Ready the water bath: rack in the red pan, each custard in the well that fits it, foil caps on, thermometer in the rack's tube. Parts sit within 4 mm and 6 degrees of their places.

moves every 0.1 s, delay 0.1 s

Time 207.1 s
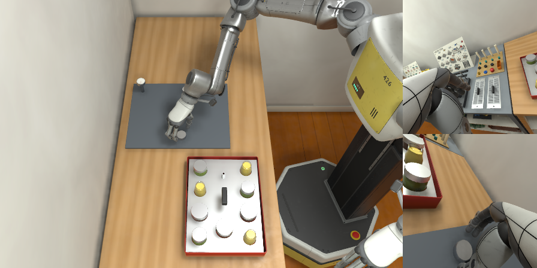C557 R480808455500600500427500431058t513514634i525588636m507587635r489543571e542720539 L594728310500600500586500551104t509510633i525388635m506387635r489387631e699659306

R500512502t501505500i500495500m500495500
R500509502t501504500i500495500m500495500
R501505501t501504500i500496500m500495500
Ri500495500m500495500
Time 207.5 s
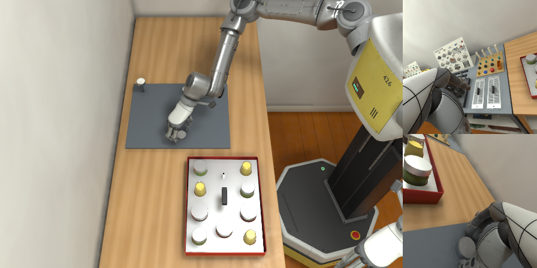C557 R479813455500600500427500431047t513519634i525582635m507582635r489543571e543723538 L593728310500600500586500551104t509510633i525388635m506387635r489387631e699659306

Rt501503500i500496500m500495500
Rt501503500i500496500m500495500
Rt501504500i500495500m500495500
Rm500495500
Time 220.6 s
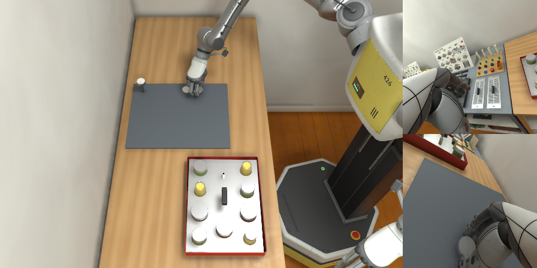C557 R497813514500600500450500413035t514523634i526574636m507574636r489543571e563702566 L594728310500600500586500551104t509510633i525388635m506387635r489387631e699659306

R502500501t501513497i499495498m500494498r501500497
R501493501t501515497i499494498m500494498e499494499
R501483499t501513498r500500497e500487500
R501470495t501513498i499493499m499493498r500500497e501477500
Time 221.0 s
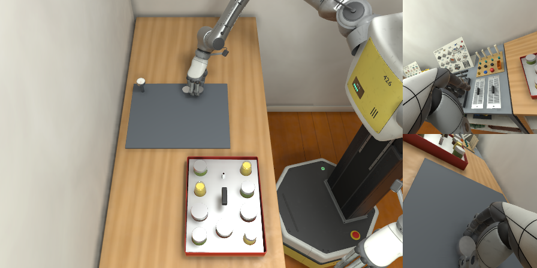C557 R497813515500600500450500413033t514525634i526574635m507573635r489543569e563701567 L593728310500600500586500551104t509510633i525388635m506387635r489387631e699659306

R502461489t501513498r500500497
R501456478500499500500t501513497r500500497
R501457466500498500500t501514497r500501497
R501463456500497500500t501514497r500501497
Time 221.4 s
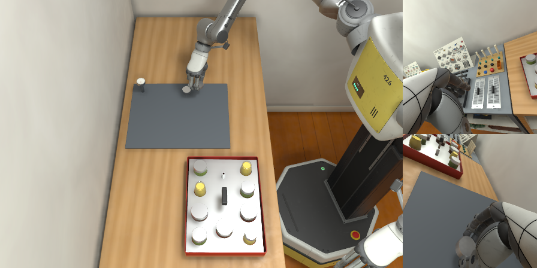C557 R497798510500600500451500413033t514525634i526573636m506573635r489543565e564690567 L594728310500600500586500551104t509510633i525388635m506387635r489387631e699659306

R501470450500497500500t501513497i499493498r500501497e484480481
R501478446500497499500t501513497r500501498
R502483444499496500500t500513497
R503488443499495500500t500514497r500502499
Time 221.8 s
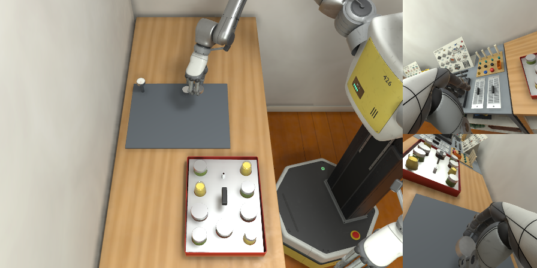C557 R497786493500600501454500411032t514525634i526573636m506573635r489545562e558682560 L593728310500600500586500551104t509510633i525388635m506387635r489387631e699659306

R502491444499495500500t500514497
R502493442500495500500t500514497
R502496442500495500500t500514497e474509468
R502498442499495500500t500514497e474509464
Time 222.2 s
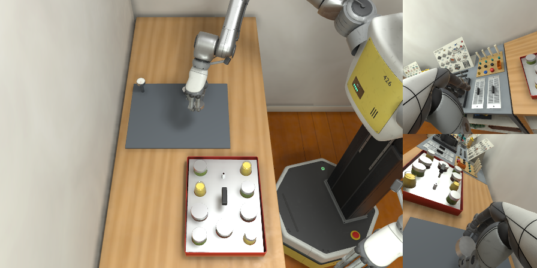C557 R497781467500600501461501408032t514525634i526573635m506573635r489547560e549683550 L594728310500600500586500551104t509510633i525388635m506387635r489387631e699659306

R501498442499495501500t500514497e476509463
R501499443499495501500t500514497e477510460
R501499443499495501500t500514497e478510457
R502500443499495501500t500514497e480510455
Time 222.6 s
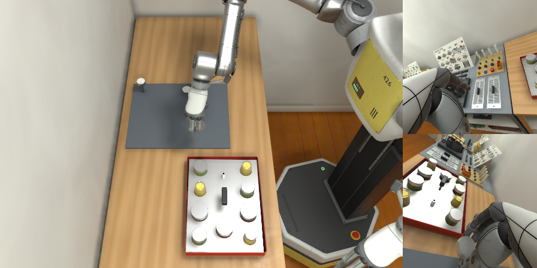C557 R497781443501600501467501405032t514525634i526573635m506573635r489547560e539686534 L593728310500600500586500551104t509510633i525388635m506387635r489387631e699659306

R502501443499496501500t500514497
R501501443500496500500t500514497
R501502444500496500500t499514497
R501504444499496501500t499514497e490509447
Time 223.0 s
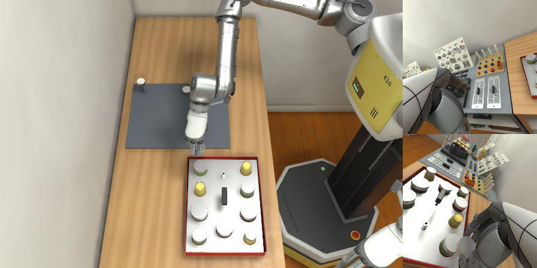C557 R497782421500600500473500404032t514525634i526573635m506573635r489547560e532690515 L594728310500600500586500551104t509510633i525388635m506387635r489387631e699659306

R501506447499497501500t499514497
R501507456499497501500t499514497
R501510467t499514497
R500513483t499514497
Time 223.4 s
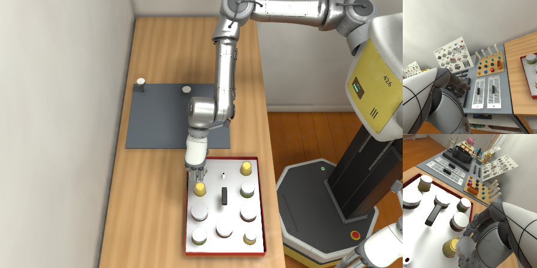C557 R498784396501600500479501402032t514525634i526573635m506573635r489547560e529693495 L594729309500600500586500551104t509510633i525388635m506387635r489387631e699659306

R500514494t499514497
R500509501t499514497
Rt499514497
R501499502t499514497
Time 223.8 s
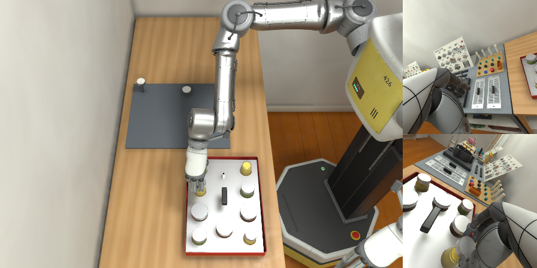C557 R498789391501600500479500402032t514525634i526573635m506573635r489547560e528698490 L594728310500600500586500551104t509510633i525388635m506387635r489387631e699659306

Rt499514497m501494498
Rt499514497
Rt498514497m500494498
R501499502t498514497
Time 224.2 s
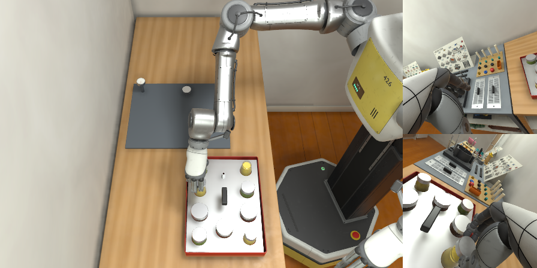C557 R498790391500600500479500402032t514525634i526573635m507573635r489547560e528698490 L594728310500600500586500551104t509510633i525388635m506387635r489387631e699659307

R501499503t498514497
R502499503t498514497
Rt498514497
Rt498514497
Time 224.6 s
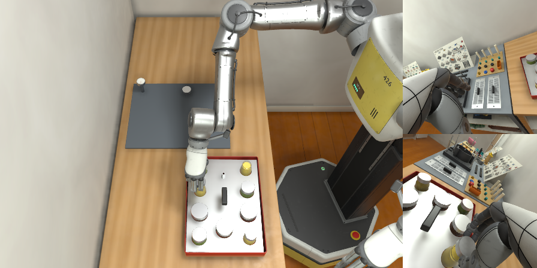C557 R497790392500600500479500402032t514525634i526573635m507573635r489547560e528698491 L594728310500600500586500551104t509510633i525388635m506387635r489387631e699659306

Rt498514497
R501502501t498514497
R500507501t498514497
R501511501t498514497
R501512502t498514497
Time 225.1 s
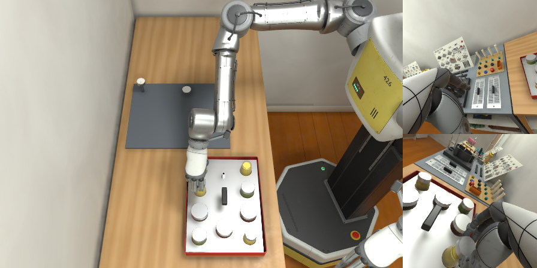C557 R498791392500600500479500402032t514525634i526573635m507573635r489547560e528700490 L594728310500600500586500551104t509510633i525388635m506387635r489387631e699659306

R501510502t498514497
R501508501t498514497
R501506501t498514497e500502493
R501506501t498514497e500502493
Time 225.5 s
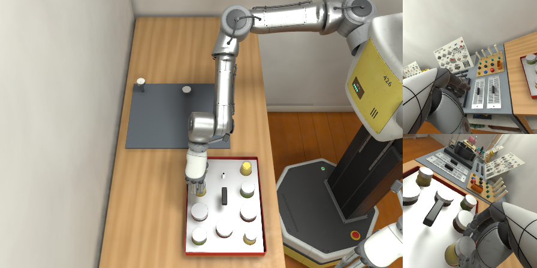C557 R497795392500600500479500402032t514525634i526573635m507573635r489547560e528703490 L593728310500600500586500551104t509510633i525388635m506387635r489387631e699659306

R501505501t498514497e500504495
R501506501t498514497e500508496
R501505501t498514497
Rt498514497
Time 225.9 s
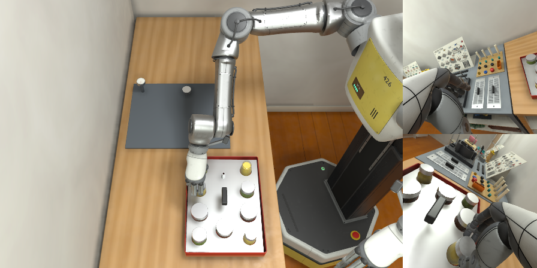C557 R497798392500600500479500402032t514525634i526573635m507573635r489547560e528704488 L594728310500600500586500551104t509510633i525388635m506387635r489387631e699659307

Rt498514497i499494499
Rt498514497
Rt497514497
Rt499507498i500497499m500497499
R501499502t500501500i500500499m500499500
Rt500499500i500501500m500501500
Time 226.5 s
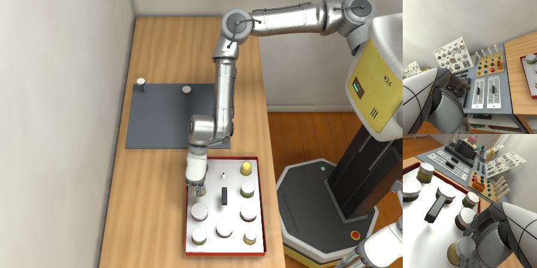C557 R497799392500600500479500402033t514524634i526573635m507573635r489547560e529705488 L594728310500600500586500551104t509510633i525388635m506387635r489387631e699659306

hold
Rt500499500i500501500m500501500
Ri500501500m500501500
Rt499496500i500505500m500506500
Rt499493500i500509500m500510500r500498505
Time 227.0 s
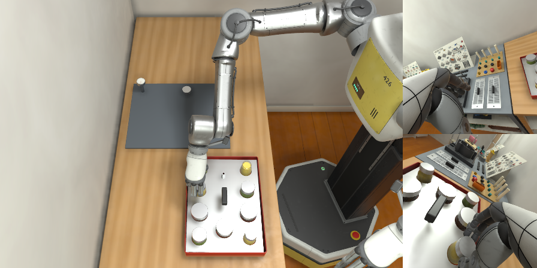C557 R497799392500600500479500402037t514522634i526575635m507575636r489547560e529705489 L594728310500600500586500551104t509510633i525388635m506387635r489387631e699659306

R501494501t499491500i500511500m500511500r500497507
R501486502t499495500r500497507
R500481511500501500500r500499506
R499482526500503500500
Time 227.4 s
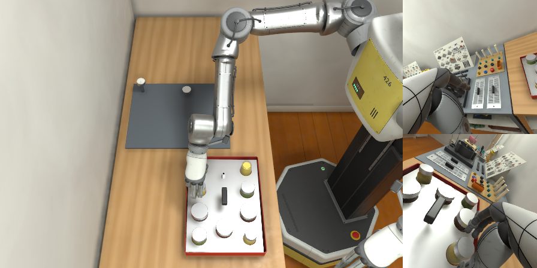C557 R497798392500600500479500402055t513515634i526585635m507585636r489544566e528703489 L593728310500600500586500551104t509510633i525388635m506387635r489387631e699659307

R497485542500505500500t500501500
R496490553500506500500r500500501
R495493557500507500500e506493549
R495496559500509499500e509494549
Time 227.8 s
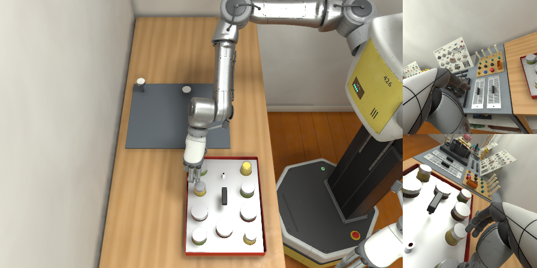C557 R496791403500600500474500403057t513514634i526587635m507587636r489544571e529699505 L594728309500600500586500551104t509510633i525388635m506387635r489387631e699659307

R495497558500510499500
R496499558500510499500
R495498558500510500500
R495499559500511500500
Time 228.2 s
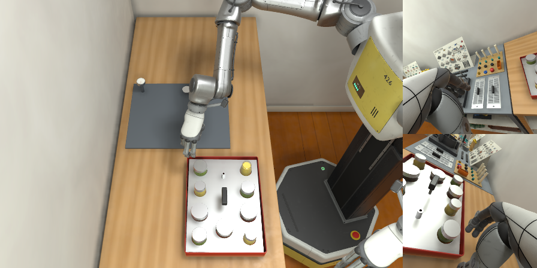C557 R493789430500600500460500408057t513515634i526587635m507587636r489543571e534699526 L594729310500600500586500551104t509510633i525388635m506387635r489387631e699658306

R495499559500511500500
R494499558501511500500
R494500558501511499500e521492533
R494501558500511499500e522492531
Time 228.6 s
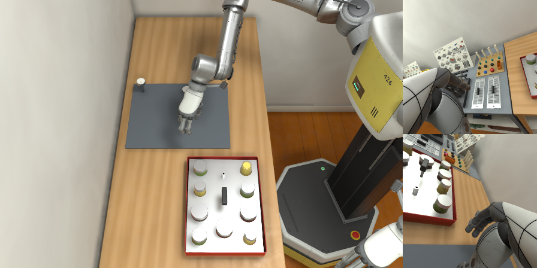C557 R491789454499600500446500416057t513515634i526587635m507587636r489543571e543699544 L594728310500600500586500551104t509510633i525388635m506387635r489387631e699658306

R495503558500511500500e523494530
R495504558500510500500
R495505557500510500500
R495508557500510500500
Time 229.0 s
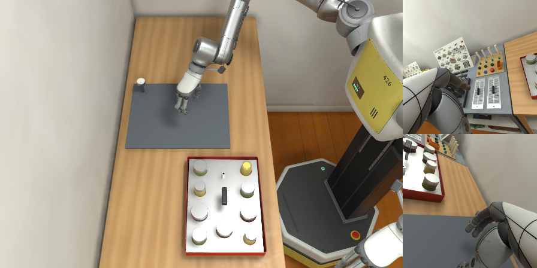C557 R488790478500600500434500425057t513515634i526587635m507587636r489543571e553696557 L594728310500600500586500551104t509510633i525388635m506387635r489387631e699659306

R494510556500509500500
R494514556501508500500
R496520551501507500500
R496528544500506500500
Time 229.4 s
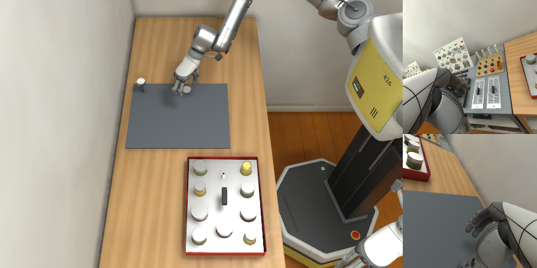C557 R485795501500600500425500434057t513515634i526587635m507587636r489543571e561696565 L594728310500600500586500551104t509510633i525388635m506387635r489387631e699659306

R497531531500504500500
R499527516
R501518505
hold
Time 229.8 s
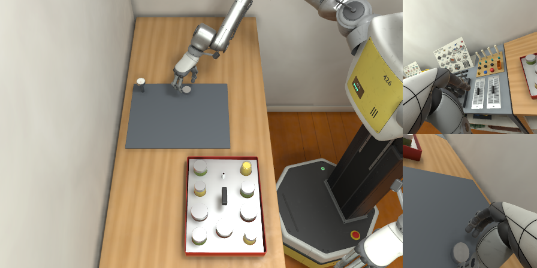C557 R484806514500600500421500438057t513515634i526587635m507587636r489543571e563702567 L593728310500600500586500551104t509510633i525388635m506387635r489387631e699659306

hold
hold
R501499500
hold
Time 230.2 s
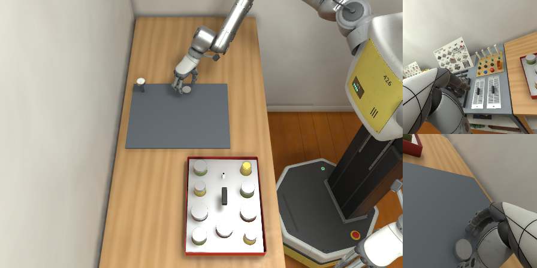C557 R484808515500600500421500439057t513515634i526587635m507587636r489543571e563704567 L593728310500600500586500551104t509510633i525388635m506387635r489387631e699659306

hold
R500499498
hold
hold
hold
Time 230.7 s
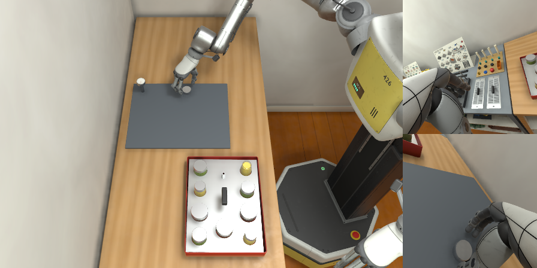C557 R484808514500600500421500439057t513515634i526587635m507587636r489543571e563704566 L593728310500600500586500551104t509510633i525388635m506387635r489387631e699659306

R501505501t501503500i499496500m500496500
R500511501t501505500i499495500m500495500
R501513501t501505500i500495500m500495500
R501510501t501504500i500495500m500495500
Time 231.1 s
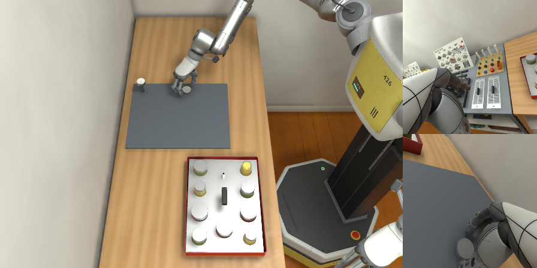C557 R484811514500600500421500438049t513518634i525583635m507583636r489543571e562706566 L594728310500600500586500551104t509510633i525388635m506387635r489387631e699659306

R501505501t501504500i500495500m500495500
Rt501504500i500495500m500495500
Rt501505500i500495500m500495500
Rt501505500i500495500m500495500
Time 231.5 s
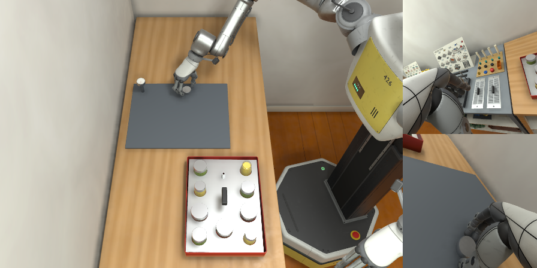C557 R484813515500600500421500439040t514521634i526577636m507577635r489543571e562708566 L594728310500600500586500551104t509510633i525388635m506387635r489387631e699659306

Rt501506500i500495500m500495500
Rt501506500i500495500m500495500
Rt500502500i500497500m500499500
Rt501507498i500498499m500498499
Rt501513497i499496498m500496498r500500497
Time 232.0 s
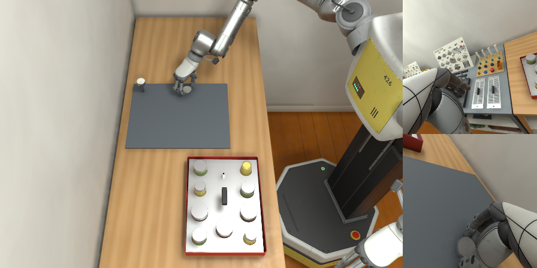C557 R483813515500600500421500439035t514522635i526573636m507572636r489543571e562708566 L594728310500600500586500551104t509510633i525388635m506387635r489387631e699659306

R501501500t502517496i499494498m500494497
R501494500t501515497m500494498r500500497
R501485499t501514497r500500497
R501472495t501512498m500495499r500500497
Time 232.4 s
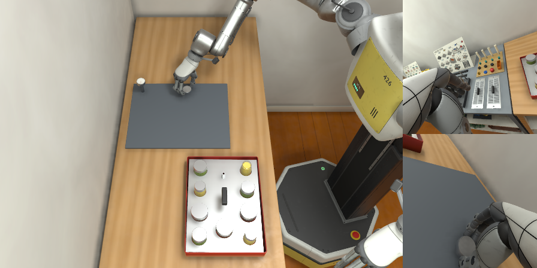C557 R483812515500600500421500438033t514524634i526573635m507572635r489543568e562708566 L593728310500600500586500551104t509510633i525388635m506387635r489387631e699659306

R501463490500499500500t500509499i499495499m500496499r500500497
R500458480500498500500t500509498r500501497e494467494
R499458470500497500500t501511498i499494499m500495498r500501497
R499463459500495500500t501513498r500501497
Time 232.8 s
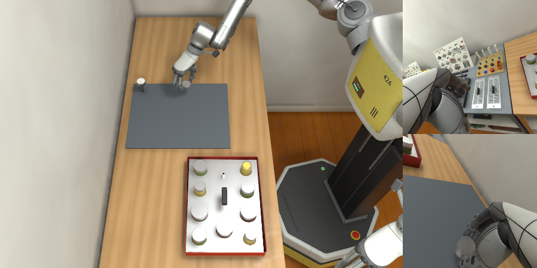C557 R483797509500600500422500437033t514524634i526573635m507572635r489544564e562698566 L594728310500600500586500551104t509510633i525388635m506387635r489387631e699659306

R500470453500494499500t501511498
R502476449500493499500t500510499i499495499m499496499r500501498
R505481448500492500500t500510499
R508486447500491500500t500510498r499502499
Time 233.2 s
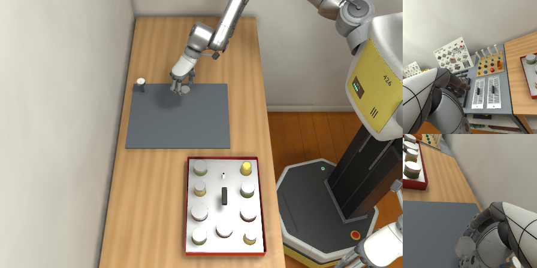C557 R483787492500600500427500432033t514524634i526573635m507572635r489545561e557691561 L593728310500600500586500551104t509510633i525388635m506387635r489387631e699659306

R510489447500491500500t500510498
R514492447500490500500t500510498e480500476
R517494447499490500500t500510498e481501476
R520496449499490500500t500510498e482504476
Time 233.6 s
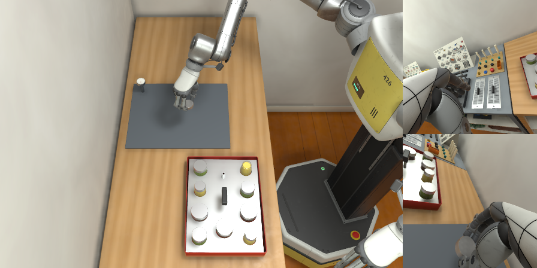C557 R487782468500600500438500421033t514524634i525573636m506572635r488547560e550690552 L593728310500600500586500551104t509510633i525388635m506387635r489387631e699659306

R524498451499490500500t500510498e484506478
R528498452500489500500t500509498
R531499454500489500500t500509498
R534500456499490500500t500510498
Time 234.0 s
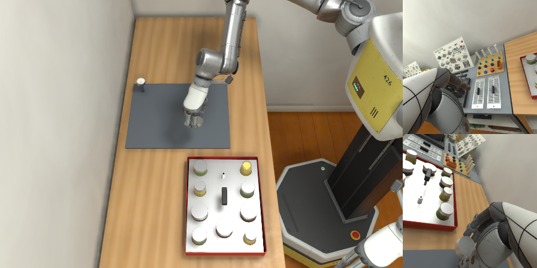C557 R495781450500600500449500414033t514524634i525573636m506572635r488547560e543692543 L593728310500600500586500551104t509510633i525388635m506387635r489387631e699658306

R537501459499490500500t500510498
R539501462500491500500t499510498
R542501464500491500500t499510498e489510479
R545502466499491500500t499511498i500494499m501495498e490512479
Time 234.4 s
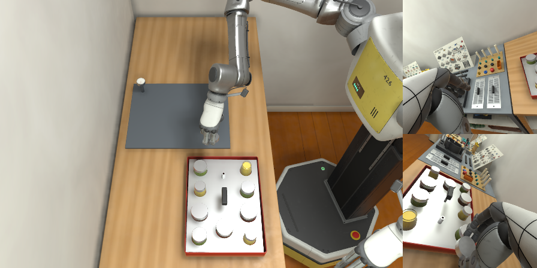C557 R512782430500600500462500407033t514524634i525573636m506572635r488547560e538697535 L594728310500600500586500551104t509510633i525388635m506387635r489387631e699658306

R545503469499491500500t499512498
R546505472499492500500t499514497i499493498m500494498
R544506475500493500500t499514497
R538509481500495499500t499513497
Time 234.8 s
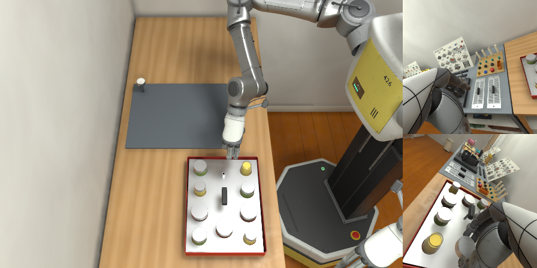C557 R528783418500600500473500404033t514524634i526573636m507572635r488547560e535703527 L594728310500600500586500551104t509510633i525388635m506387635r489387631e699659306

R529510487499497499500t499513497
R517513494499498500500t499512498
R507513499t499509498i500495499m500496499
R502509501t499509498
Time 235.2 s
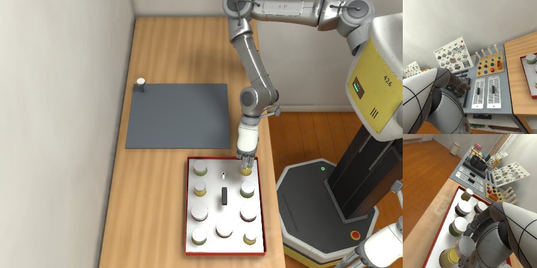C557 R540788412500600500478500402033t514524634i526573635m507572635r488547560e533711521 L594728310500600500586500551104t509510633i525388635m506387635r489387631e699659306

Rt499510498
Rt499510498i499495499
Rt499510498
Rt499510498
Rt499510498
R501500502t499510499
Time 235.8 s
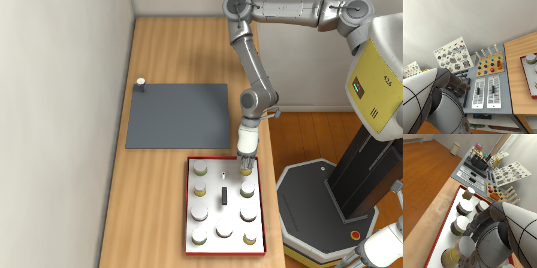C557 R540790412500600500478500402033t514524634i526573635m507572635r488547560e534714521 L594728310500600500586500551104t509510633i525388635m506387635r489387631e699659306

Rt499510499
R501499502t499510498
Rt499510498
Rt499510498
Rt499509498
